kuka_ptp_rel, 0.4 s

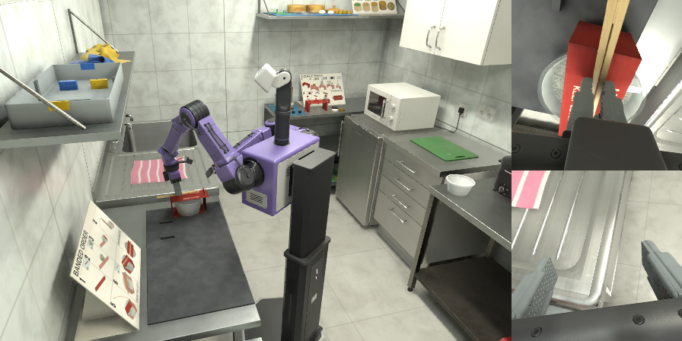R joints 87 27 78 118 -4 119 71, 503 -67 108, 71 -22 -67, -29 -96 0, 94. L joints 147 8 6 107 9 -52 78, 478 215 123, -7 -11 -99, 87 -50 0, 12. Torso joints 782. Base. Camera -748 1169 986, 56 -70 -44, -78 -63 1

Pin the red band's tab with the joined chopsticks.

R: PTP_REL {A1 -0.06, A2 0.09, A3 0.03, A4 -0.03, A5 0.02, A6 -0.13, A7 -0.01}
L: PTP_REL {A1 -0.78, A2 -0.03, A3 0.25, A4 -0.06, A5 -0.22, A6 0.65, A7 -0.74}
L: GRIP(7.7)
